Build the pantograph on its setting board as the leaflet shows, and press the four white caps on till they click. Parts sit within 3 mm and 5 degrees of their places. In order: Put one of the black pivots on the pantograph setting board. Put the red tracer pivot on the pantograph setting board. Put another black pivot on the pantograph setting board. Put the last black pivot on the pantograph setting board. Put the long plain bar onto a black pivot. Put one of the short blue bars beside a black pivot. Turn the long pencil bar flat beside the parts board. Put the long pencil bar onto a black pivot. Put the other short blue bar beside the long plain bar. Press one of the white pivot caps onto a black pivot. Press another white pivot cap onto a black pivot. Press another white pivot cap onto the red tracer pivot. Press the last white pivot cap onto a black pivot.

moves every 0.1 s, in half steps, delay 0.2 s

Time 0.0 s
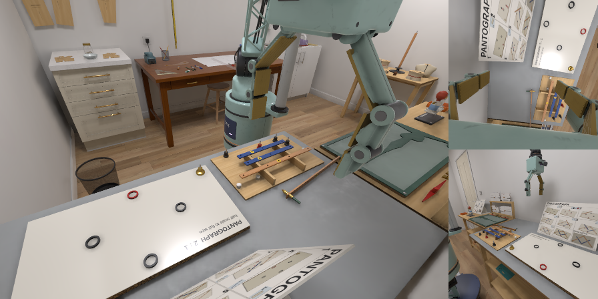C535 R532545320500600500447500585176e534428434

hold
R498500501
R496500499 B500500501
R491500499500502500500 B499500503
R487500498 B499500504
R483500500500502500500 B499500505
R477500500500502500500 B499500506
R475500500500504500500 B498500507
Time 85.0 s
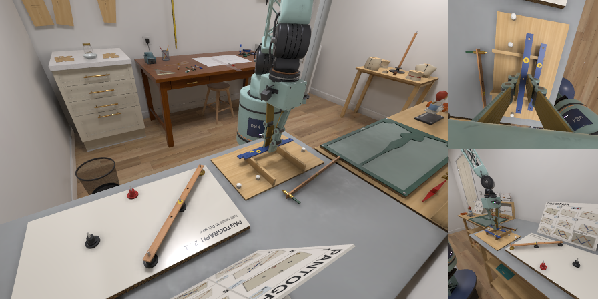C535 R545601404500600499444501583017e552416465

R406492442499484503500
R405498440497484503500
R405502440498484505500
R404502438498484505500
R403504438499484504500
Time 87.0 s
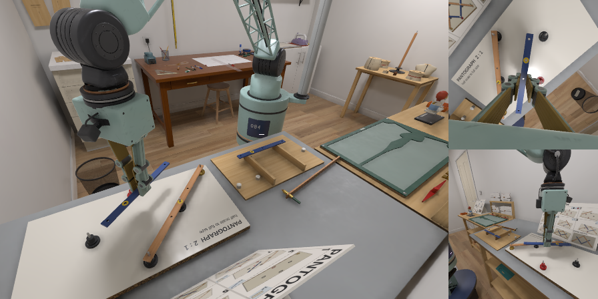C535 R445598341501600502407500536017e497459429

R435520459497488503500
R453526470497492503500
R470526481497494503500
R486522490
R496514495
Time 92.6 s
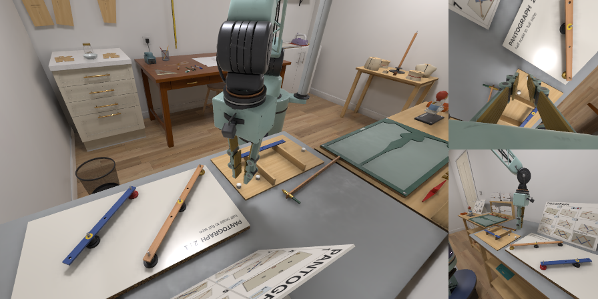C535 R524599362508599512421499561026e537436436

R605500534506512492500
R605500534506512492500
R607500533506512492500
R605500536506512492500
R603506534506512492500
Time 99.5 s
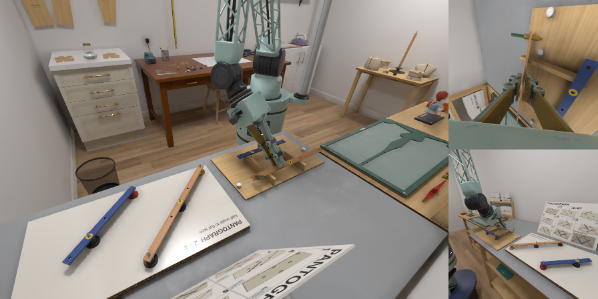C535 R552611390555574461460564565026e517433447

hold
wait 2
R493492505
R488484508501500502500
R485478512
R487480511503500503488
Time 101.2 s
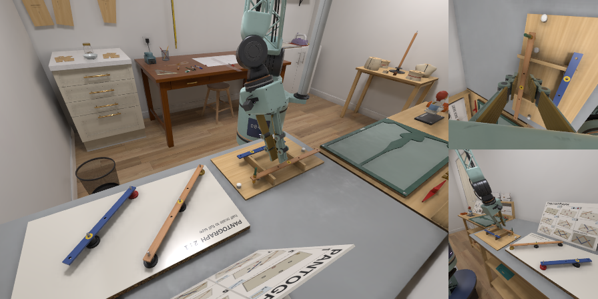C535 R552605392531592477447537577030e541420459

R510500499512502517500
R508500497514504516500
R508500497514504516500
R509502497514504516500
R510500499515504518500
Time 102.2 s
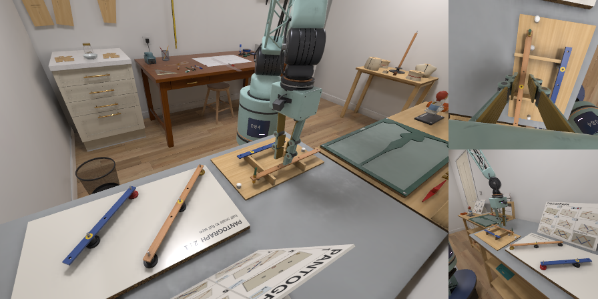C535 R556605391502600499447502585030e558421455

R500500500
hold
hold
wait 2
R502510499
R502522499
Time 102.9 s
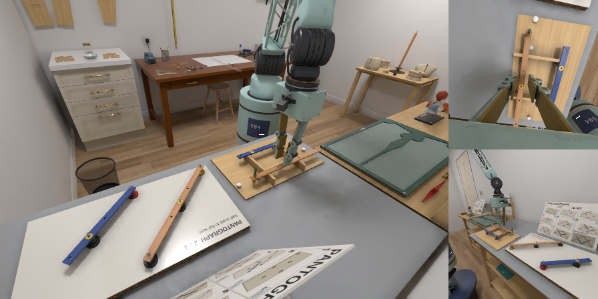C535 R557605391500600500447500585030e559421455

R501530497
R502530499
R502524499
R500514500
hold
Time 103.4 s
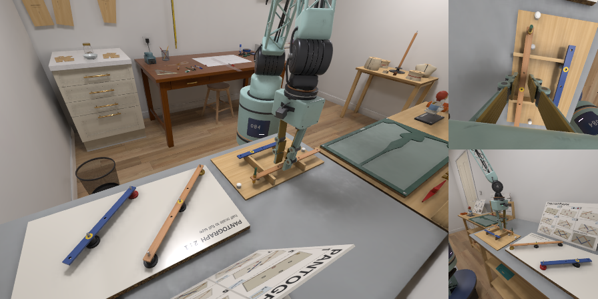C535 R557612390500600500447500585030e559425449

hold
R500500500
R500500500500500500470
hold
hold
hold
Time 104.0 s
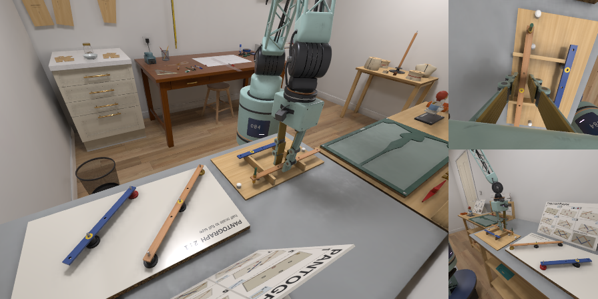C535 R557612391500600500447500585025e559425448

hold
hold
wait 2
R500490500
R497476499
R493458498
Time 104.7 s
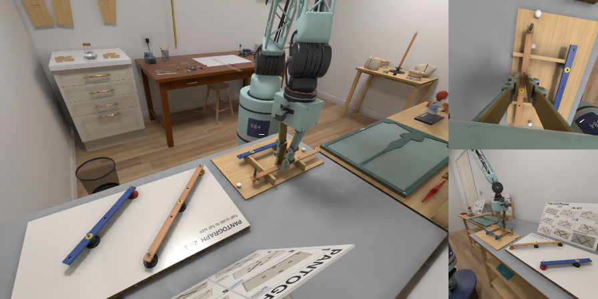C535 R557612390500600500447500585017e559424449

R485448493500502500500
R461450480502508499500
R435460465503512501500
R415476455503514501500
R407488452501514502500
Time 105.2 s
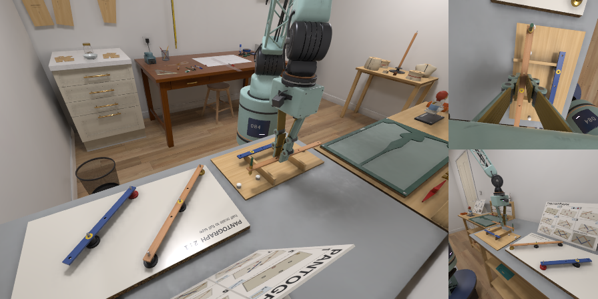C535 R549600386501600500451500587017e555420456

R403498451499516503500
R403500453499516503500
R403502451498516505500
R403502451498516505500
R403502451498516505500
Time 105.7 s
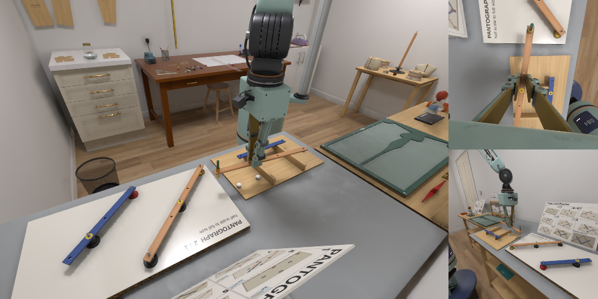C535 R524598374502600501464500593017e541426450

R403502451498516505500
R403502451499516504500
R403502451499516503500
R405502450497516503500
R405502450497516503500
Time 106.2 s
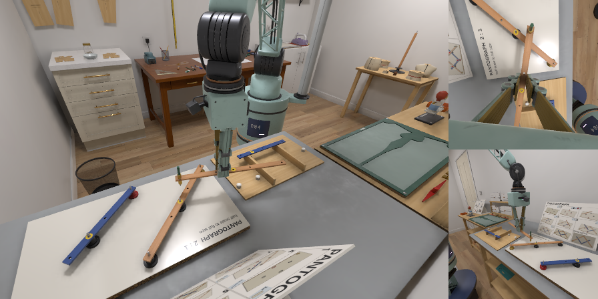C535 R498598361502600502478499598017e527434442

R405502450498516505500
R403502451498516505500
R403502451498516505500
R405502450497516503500
R405504450497516503500
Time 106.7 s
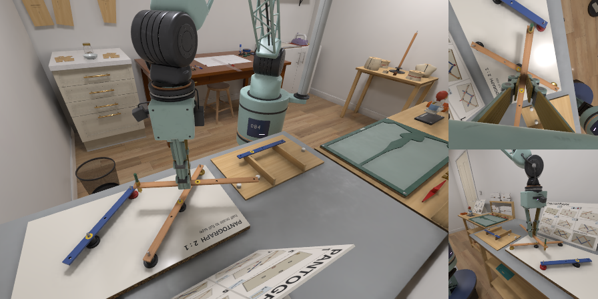C535 R472598348501600501493499600017e513445434

R405502450497516503500
R403504451497516503500
R405502450497516503500
R405504450497516503500
R405504450498516505500
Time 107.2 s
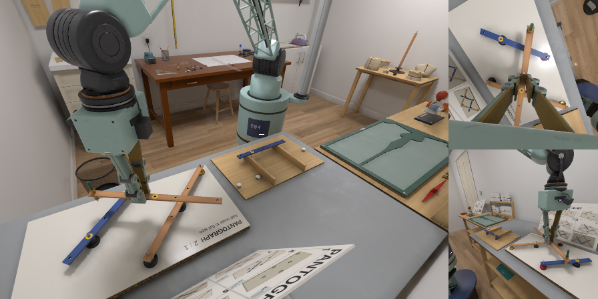C535 R447598335502600501508499600017e498461426

R405508452498516505500
R412510454497516503500
R425516460497514503500
R438520468497510503500
R458524476497506503500
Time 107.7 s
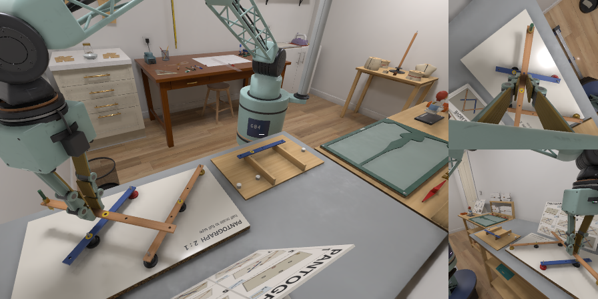C535 R423599323502600501522498597017e484483418

R473524484497504503500
R487518492
R494512496
hold
hold
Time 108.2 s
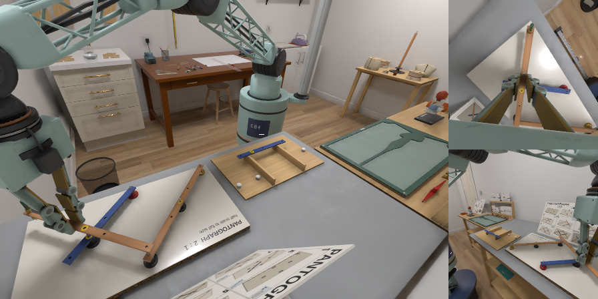C535 R416604320500600500526500597017e480492415

hold
hold
hold
R501508502
R499514503
R498520501
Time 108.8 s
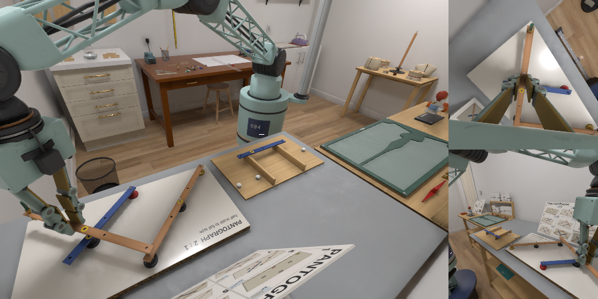C535 R417605320500600500526500597017e480492415

R500520500
R500520500
R501518502
R500514500
R500508500
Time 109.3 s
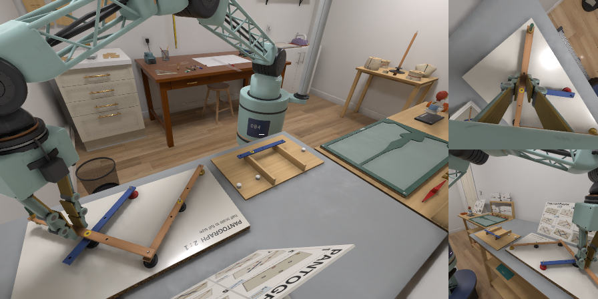C535 R416610320500600500526500597017e480494415

R500504500
hold
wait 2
R500504500500500500513
hold
hold
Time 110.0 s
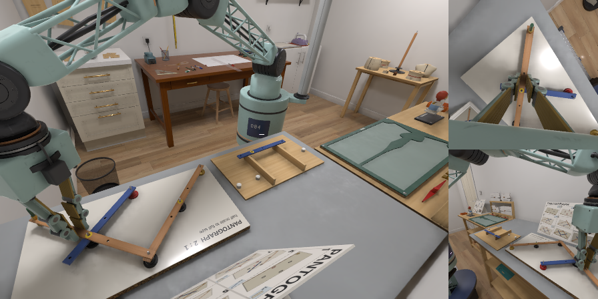C535 R416611320500600500526500597017e479494415

hold
hold
hold
R500488500
R500476500
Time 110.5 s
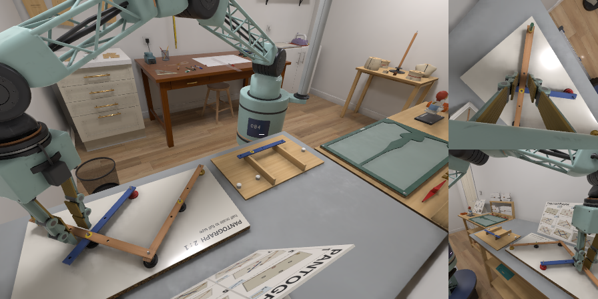C535 R416611320500600500526500597030e479494414

R503460503
R511454509500498500500
R534456526502494499500
R557468544502490499500
R575478557500486500500
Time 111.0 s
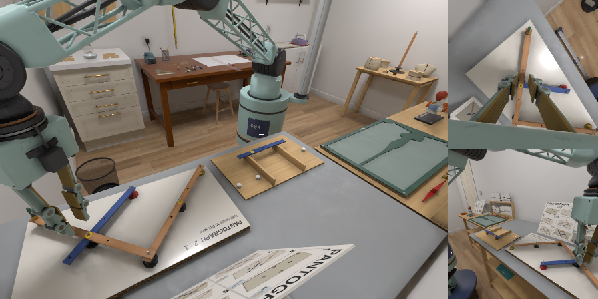C535 R420602323500600500524500597030e482485418

R583486562500486500500
R586492565502484499500
R586498565504484499500
R587498567503484497500
R589498567505484496500
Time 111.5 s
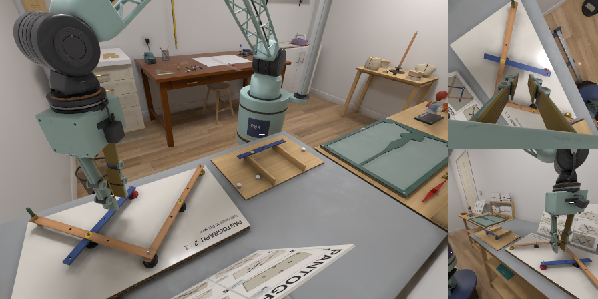C535 R441599339498600498510502599030e496459429

R587498567505484496500
R586500565505484496500
R586500565505484496500
R585498564503484497500
R584498566503484497500
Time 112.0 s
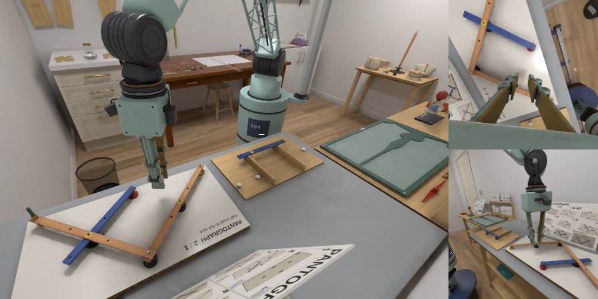C535 R465599357499600499495501600030e510442440

R586500565503484497500
R586500565505484496500
R586500565505484496500
R585500564505486496500
R586500565503484497500
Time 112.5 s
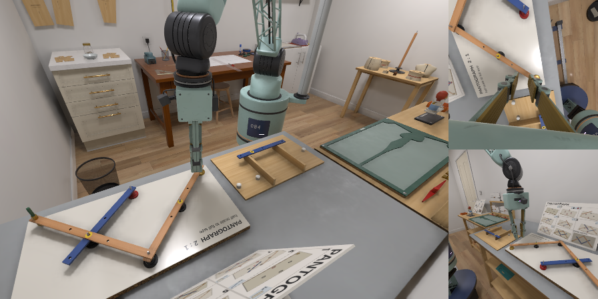C535 R488599374499600498480501598030e523429451

R585498564503484497500
R586498565503484497500
R585500564503484497500
R586500565505484496500
R586500565505484496500
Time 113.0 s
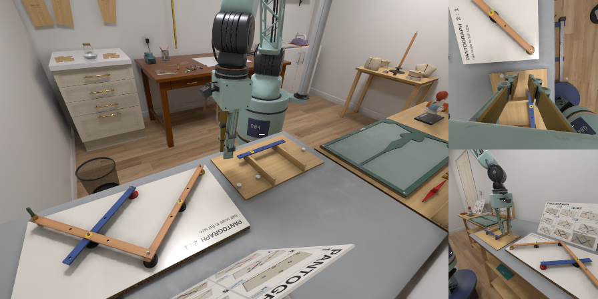C535 R511599392498600498466501594030e536420461

R585502564503484497500
R584504564503484497500
R580506559503486497500
R568510550503488497500
R555514542502490495500
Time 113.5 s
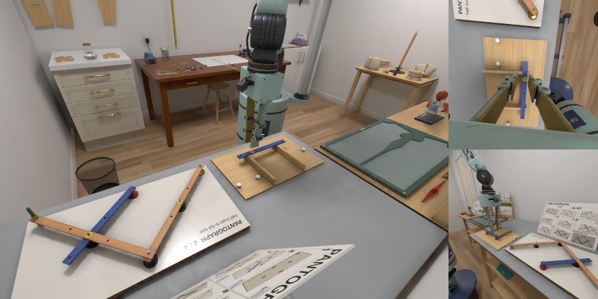C535 R534599409498600499453500588030e548414470

R540522529504492494500
R525524517
R513520506503498497500
R503512503
hold
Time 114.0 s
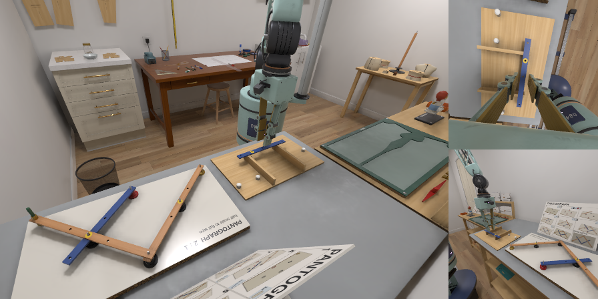C535 R543604417499600500447500585030e552414469

hold
hold
hold
hold
R500512500
R501524497
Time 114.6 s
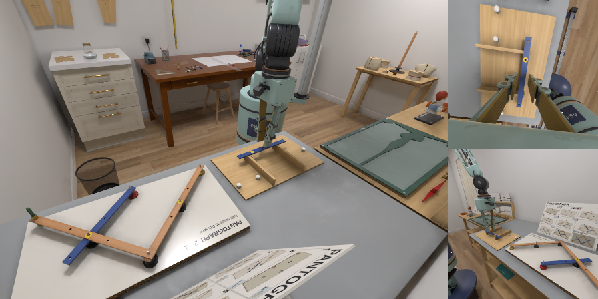C535 R544605417500600500447500585030e551414468

R501532497
R500530500
R500522500
R500514500
hold
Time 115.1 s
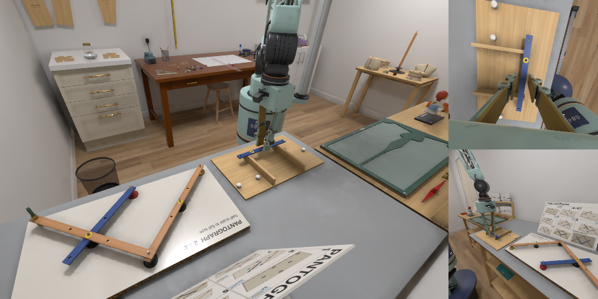C535 R544611416500600500447500585030e550418461

hold
hold
R500500500500500500470
hold
hold
hold
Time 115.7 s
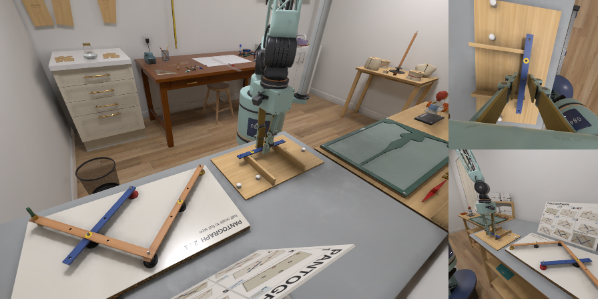C535 R544612416500600500447500585030e550418460

hold
hold
hold
hold
R500488500
R500474500
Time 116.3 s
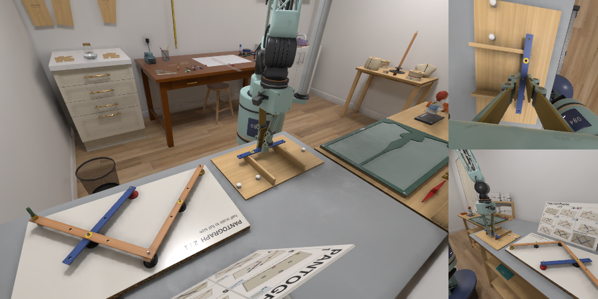C535 R544612416500600500447500585017e550418460

R494454496500494500500
R485446488500488500500
R474450479502480499500
R467464471502472499500
R458480464500466500500
